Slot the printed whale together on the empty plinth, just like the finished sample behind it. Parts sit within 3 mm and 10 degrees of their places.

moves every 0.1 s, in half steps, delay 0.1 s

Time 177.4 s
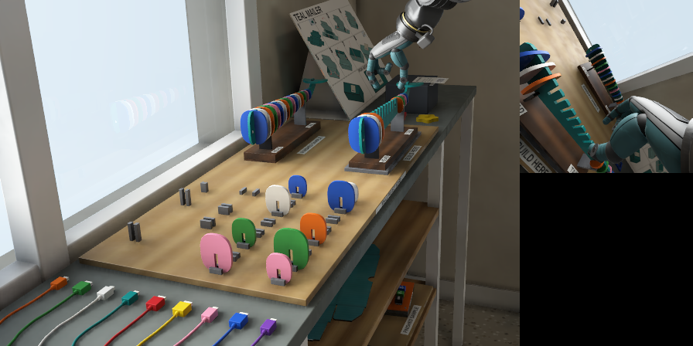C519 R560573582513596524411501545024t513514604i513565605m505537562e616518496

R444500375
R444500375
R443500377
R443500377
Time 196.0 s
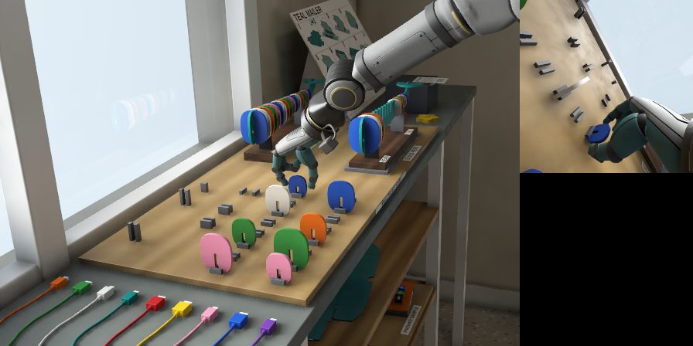C519 R511601528512597523410500544022t512515604i513563605m505536562e591520474

Rt500504500i500495500
Rt500502500i500497500
Rt501509498i501491498m500500498
Rt501515496i502485496m500500497
Rt501516496i502484496
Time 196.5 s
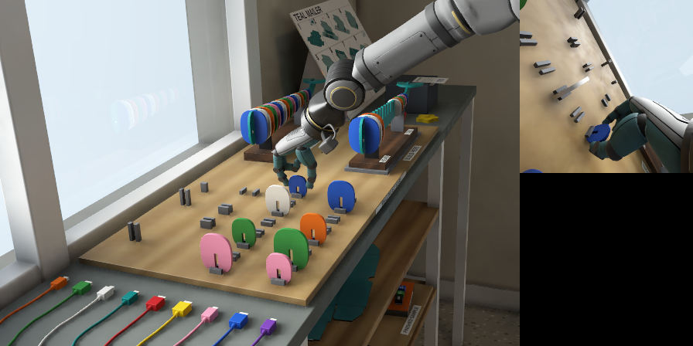C519 R511601528512597523410500544018t513518604i513560605m505536562e591520474

Rt501517496i502483495m500500497
hold
Rm500500497
hold
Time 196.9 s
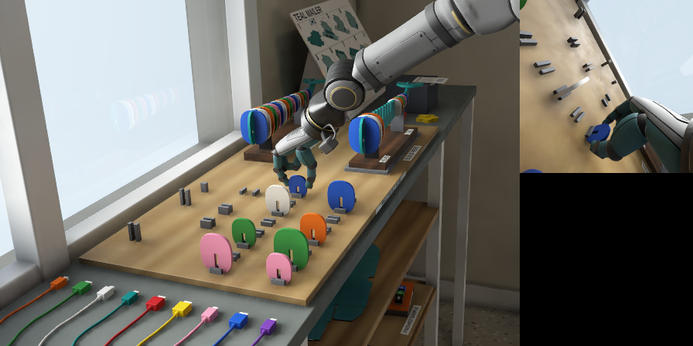C519 R511601528512597523410500544016t512519604i513559605m505536558e591520474

hold
R502478501m500500498
R505456506
R522432527
R541420551i502484496m500501498
